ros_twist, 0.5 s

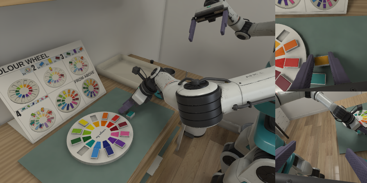R 400 -38 340, -27 81 -52, 90 2 -43, 128. L 592 305 35, 58 14 -80, 24 -97 0, 37. Base. Camera 193 780 576, 46 -67 -58, -81 -59 4

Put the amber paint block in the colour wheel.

right_twist: {linear: {x: 0.000, y: 0.000, z: 0.000}, angular: {x: 0.00, y: 0.00, z: 0.00}}
right_gripper: {position: 0.128}
left_twist: {linear: {x: 0.002, y: 0.004, z: 0.056}, angular: {x: 0.00, y: 0.00, z: 0.03}}
left_gripper: {position: 0.027}
cmd_vel: {linear: {x: 0.000, y: 0.000}, angular: {z: 0.000}}
